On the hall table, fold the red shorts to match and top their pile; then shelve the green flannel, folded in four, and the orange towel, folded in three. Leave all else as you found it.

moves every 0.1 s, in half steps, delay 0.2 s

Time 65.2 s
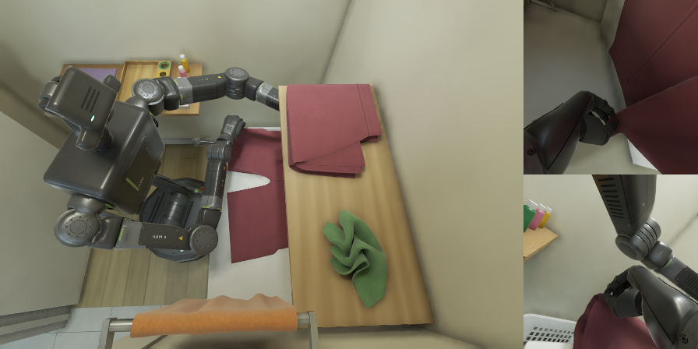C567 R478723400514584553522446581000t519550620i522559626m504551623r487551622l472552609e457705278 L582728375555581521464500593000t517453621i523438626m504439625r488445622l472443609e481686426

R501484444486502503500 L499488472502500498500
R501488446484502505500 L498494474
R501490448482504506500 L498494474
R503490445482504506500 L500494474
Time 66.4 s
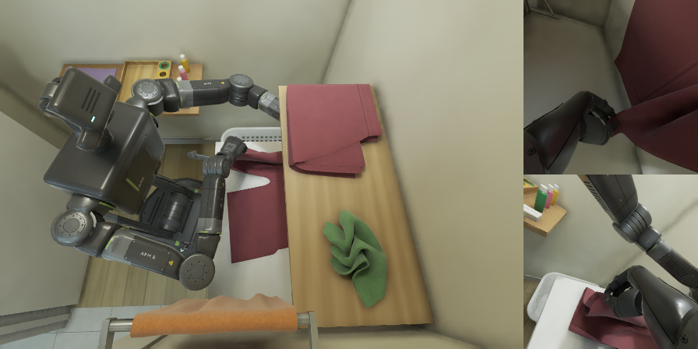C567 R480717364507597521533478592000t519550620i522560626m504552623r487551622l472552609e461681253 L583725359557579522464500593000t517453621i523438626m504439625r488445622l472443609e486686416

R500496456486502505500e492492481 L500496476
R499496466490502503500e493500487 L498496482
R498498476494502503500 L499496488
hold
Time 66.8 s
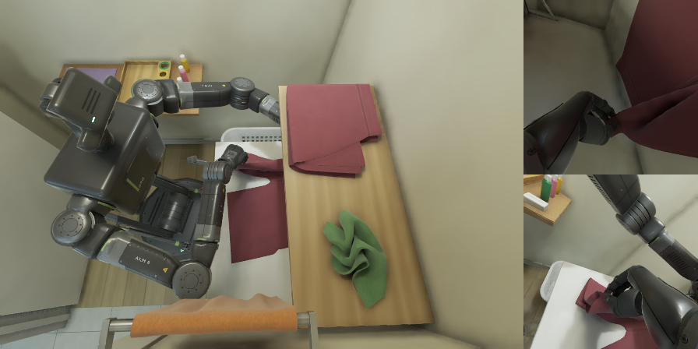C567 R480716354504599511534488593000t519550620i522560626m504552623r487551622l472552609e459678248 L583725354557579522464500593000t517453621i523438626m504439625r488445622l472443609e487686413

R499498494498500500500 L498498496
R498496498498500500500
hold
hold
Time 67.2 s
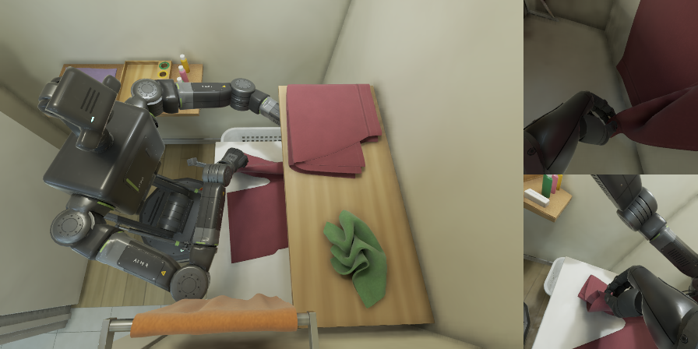C567 R480716352503600509535490593000t519550620i522560626m504552623r487551622l472552609e459678247 L583725353557579522464500593000t517453621i523438626m504439625r488445622l472443609e487686412

hold
hold
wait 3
Re498526504
R498498500e493562511
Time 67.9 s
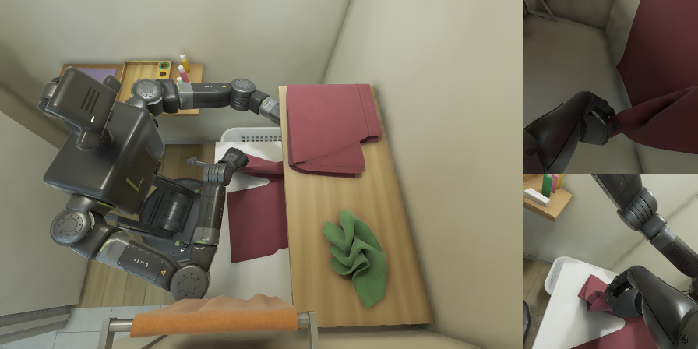C567 R480716352503600509535491593000t519550620i522560626m504552623r487551622l472552609e459677248 L583725353557579522464500593000t517453621i523438626m504439625r488445622l472443609e487686412

Re486588521
Re482594528
Re479594536
Re476592542
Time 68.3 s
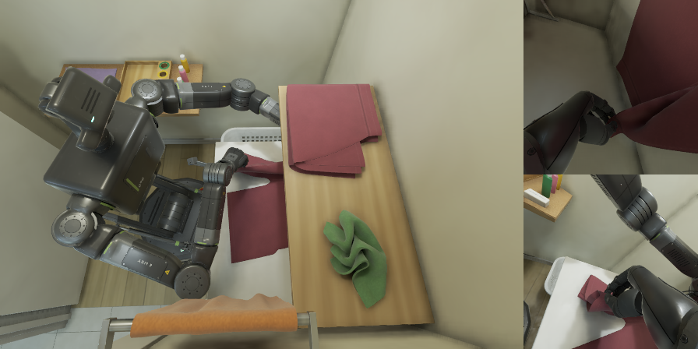C567 R480716352503600509535491593000t519550620i522560626m504552623r487551622l472552609e458688250 L584725353557579522464500593000t517453621i523438626m504439625r488445622l472443609e487686412

Re472582549
Re469580555
Re467574561
Re464570570
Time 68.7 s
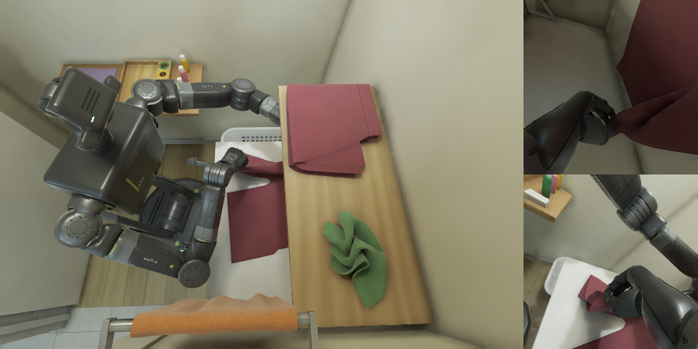C567 R480716352503600509535491593000t519550620i522560626m504552623r487551622l472552609e453706258 L583725353557579522464500593000t517453621i523438626m504439625r488445622l472443609e487686412

R498498498e466558567
Re478536544
hold
hold
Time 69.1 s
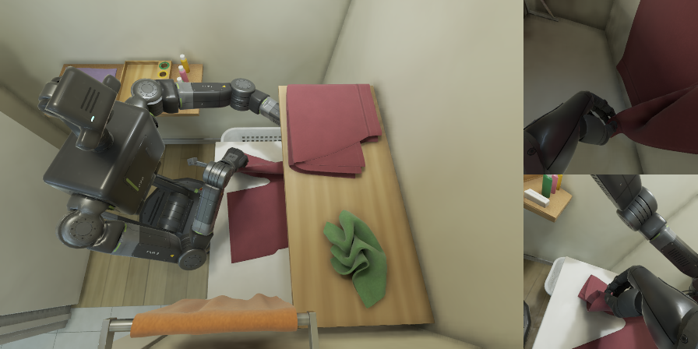C567 R480716352503600509535491593000t519550620i522560626m504552623r487551622l472552609e446720271 L583725353557579522464500593000t517453621i523438626m504439625r488445622l472443609e487686412

hold
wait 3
R500490496 L498496498
R499482494502500500500e511484487 L498494496502500498500
R501472490e520472474 L499492492502500496500
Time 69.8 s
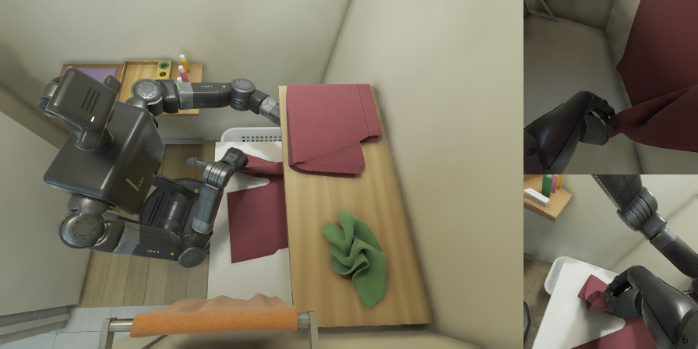C567 R480716352503600509535491593000t519550620i522560626m504552623r487551622l472552609e446721273 L583725353557579522464500593000t517453621i523438626m504439625r488445622l472443609e487686412

R503466486504500502500e525464466 L499492488501500494500
R505456484506500503500e527458465 L497492488501500494500
R506450483506500503500e527452463 L497490488503500494500
R506446481506500501500e527450463 L499488488503500494500
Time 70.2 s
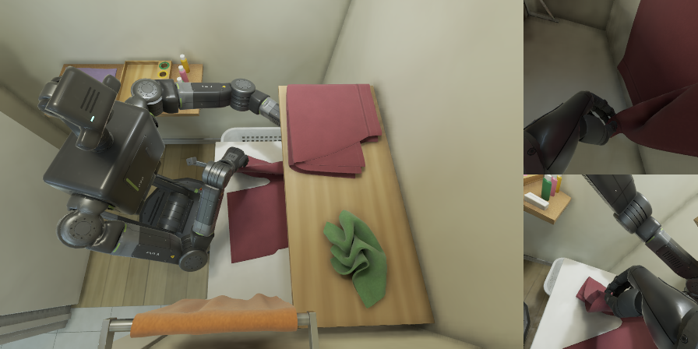C567 R481712350503599510535490593000t519550620i522560626m504552623r487551622l472552609e449717269 L584724352559578523464500593000t517453621i523438626m504439625r488445622l472443609e487686412

R504446482506500501500e523450464 L499488486503500494500
R504446482506500503500e521448464 L499490486501500494500
R504446482506500503500e517446464 L499488486501498492500
R505452484e515448466 L497490488501498494500
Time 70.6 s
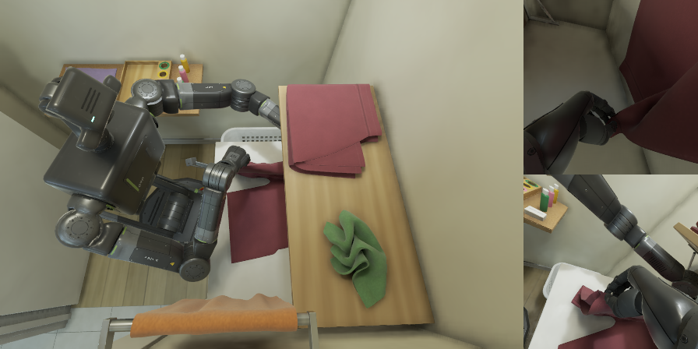C567 R482702347501599514535486593000t519550620i522560626m504552623r487551622l472552609e454707262 L584723350562575524464500593000t517453621i523438626m504439625r488445622l472443609e488686411

R505458486504500502500e511454469 L497492490503500494500
R503468488504500502500e508462473 L497492492
R501478490e504474480 L497494494
R497488494e501486490 L498494496500500498500
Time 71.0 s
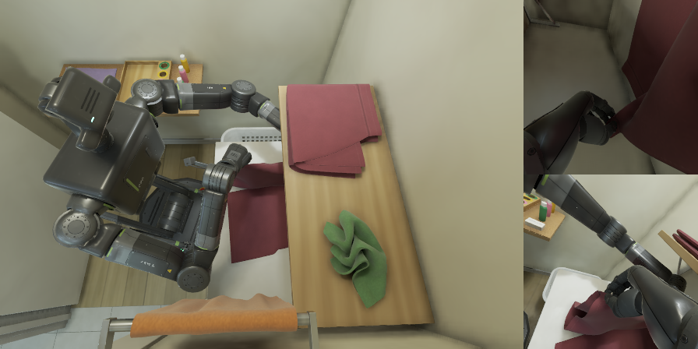C567 R484692344499598518535484592000t519550620i522560626m504552623r487551622l472552609e457696255 L584721348565572526463500593000t517453621i523438626m504439625r488445622l472443609e488686410

hold
R496496500
hold
hold
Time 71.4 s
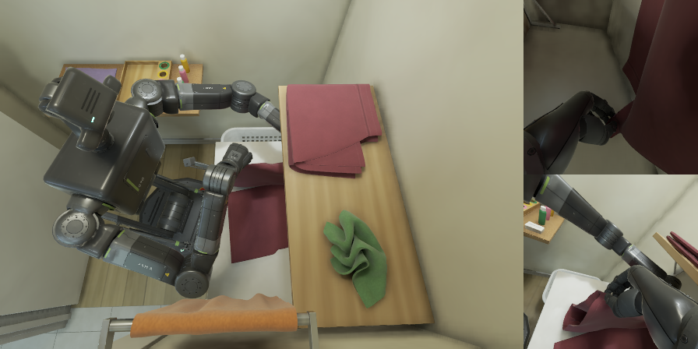C567 R484690343499598519536483592000t519550620i522560626m504552623r487551622l472552609e457693252 L584720347566570526464500593000t517453621i523438626m504439625r488445622l472443609e488686410

hold
R498498498
hold
hold
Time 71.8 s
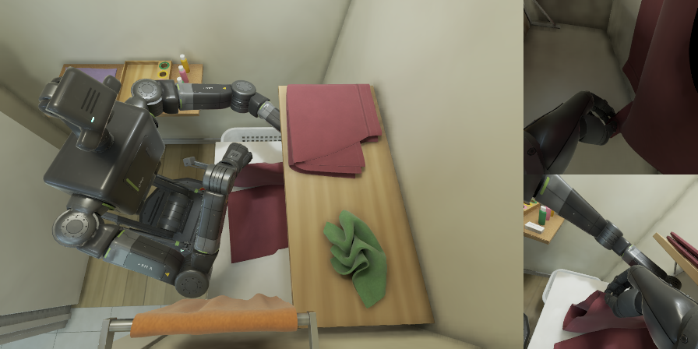C567 R484690343499598519536483592000t519550620i522560626m504552623r487551622l472552609e457693252 L584721347566570526463500593000t517453621i523438626m504439625r488445622l472443609e488686410

hold
hold
hold
hold
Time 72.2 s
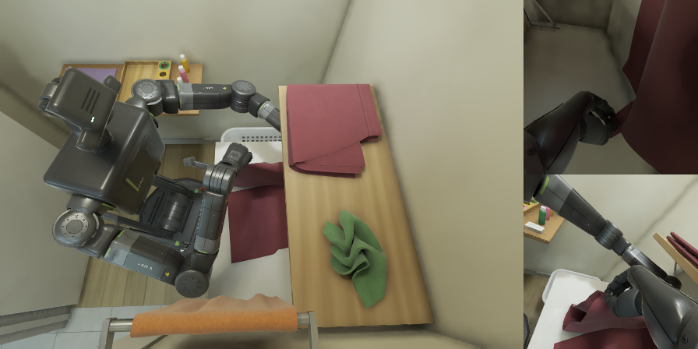C567 R484690343499598519536483592000t519550620i522560626m504552623r487551622l472552609e457693253 L584721347566570526463500593000t517453621i523438626m504439625r488445622l472443609e488686410

hold
hold
hold
hold
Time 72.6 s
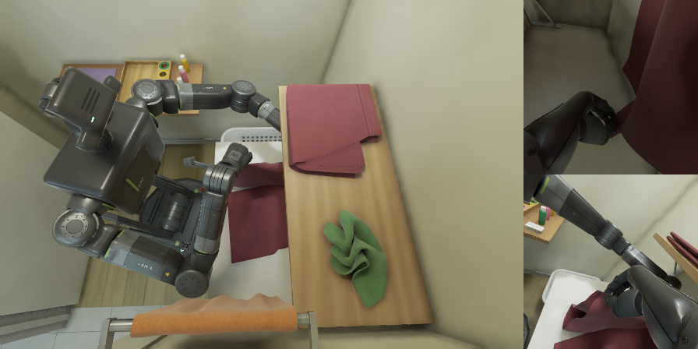C567 R484690343499598519536483592000t519550620i522560626m504552623r487551622l472552609e457693252 L584721347566570526463500593000t517453621i523438626m504439625r488445622l472443609e488686410

Re499516512
Re497542536
Re494560561
Re491564573
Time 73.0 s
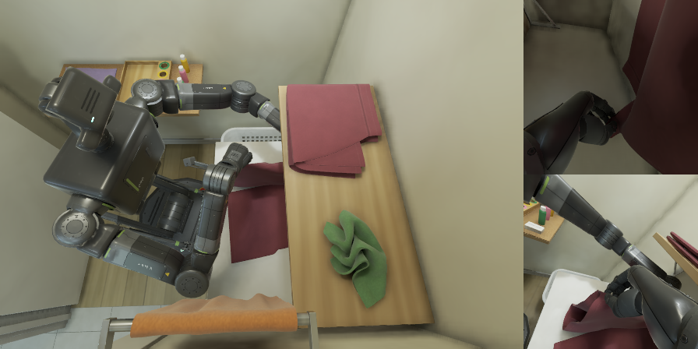C567 R484690343499598519536483592000t519550620i522560626m504552623r487551622l472552609e457693253 L584721347566570526463500593000t517453621i523438626m504439625r488445622l472443609e488686410

Re487556578
Re486552584
Re487538574
hold
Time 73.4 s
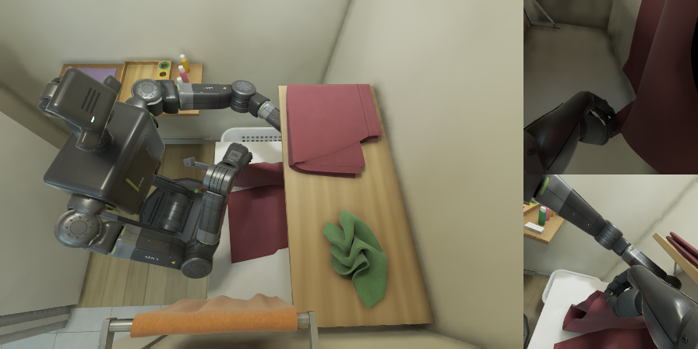C567 R484690343499598519536483592000t519550620i522560626m504552623r487551622l472552609e455708271 L584721347566571526463500593000t517453621i523438626m504439625r488445622l472443609e488686410

hold
hold
hold
hold
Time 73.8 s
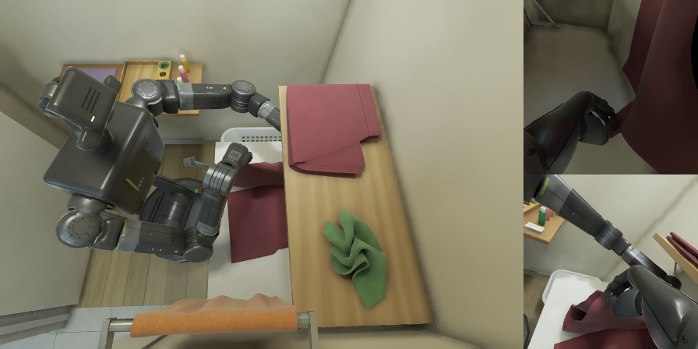C567 R484690343499598519536483592000t519550620i522560626m504552623r487551622l472552609e454710276 L584721347566570526463500593000t517453621i523438626m504439625r488445622l472443609e488686410

hold
hold
hold
hold
hold
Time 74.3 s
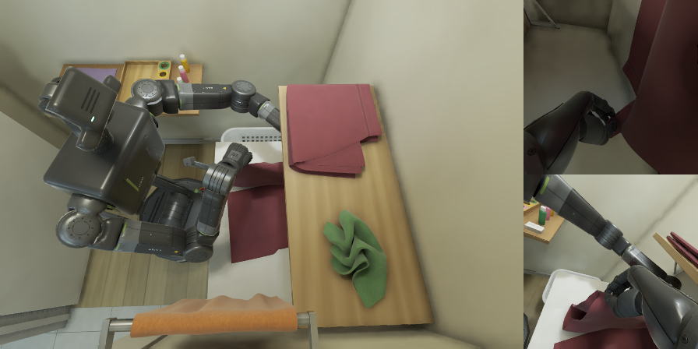C567 R484690343499598519536483592000t519550620i522560626m504552623r487551622l472552609e454710276 L584721347566570526464500593000t517453621i523438626m504439625r488445622l472443609e488686410

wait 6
R498498496506500497500
R497498494512500497500e490512483
R497498490518500494500e485518465 L498496496
R495498488521500492500e479522452 L497496494500500502500
R494502482527500489500e467532445 L499498494
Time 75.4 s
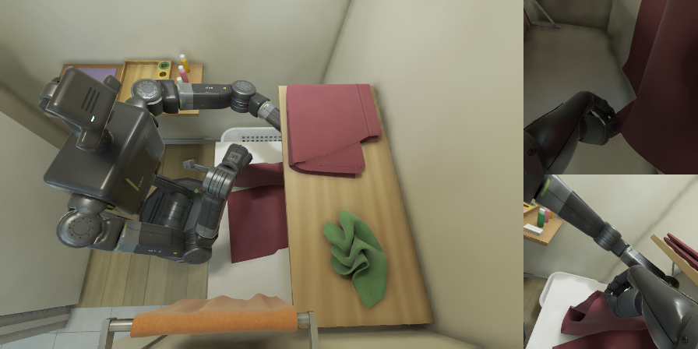C567 R484690343500597524535478591000t519550620i522560626m504552623r487551622l472552609e453712275 L584721347566571526463500593000t517453621i523438626m504439625r488445622l472443609e488686410

R496504478533500487500e454540442 L499498494500498502500
R495504472535500487500e447544443 L499498492
R495506470535500487500e441544445 L499496490
R495508468535498489500e435542450 L499498488
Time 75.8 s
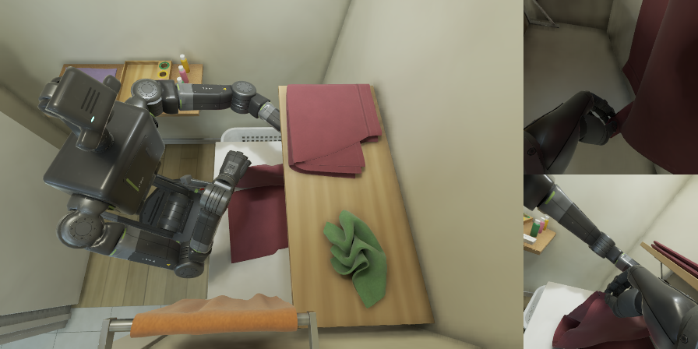C567 R484690340508590542533458584000t519550620i522560626m504551623r487551622l472552609e447717264 L584721346565571526463500593000t517453621i523438626m504439625r488445622l472443609e488686409

R497508468535498489500e431546466 L499498488500500502500
R497510464535500487500e428550485 L499498486
R497512462535500487500 L499498486
R496514460535500487500 L501498484498498500500
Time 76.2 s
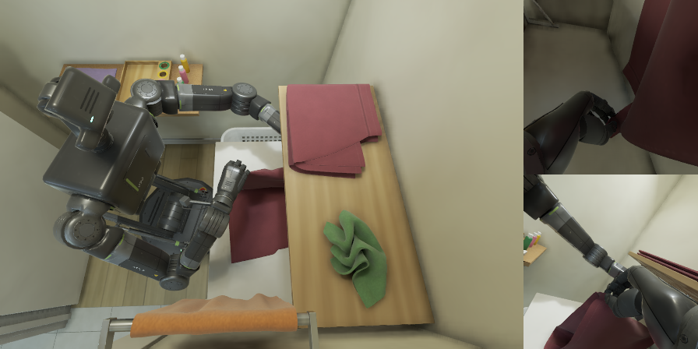C567 R484691335515577563528436572000t519550620i522560626m504551623r487551622l472552609e434726255 L584721344564572526463499593000t517453621i523438626m504439625r488445622l472443609e489686407

R496512460535498487500 L501498484
R498514460535500487500 L501498484
R498516460531502487500 L499500484500500502500
R496520456519512488500 L500500482
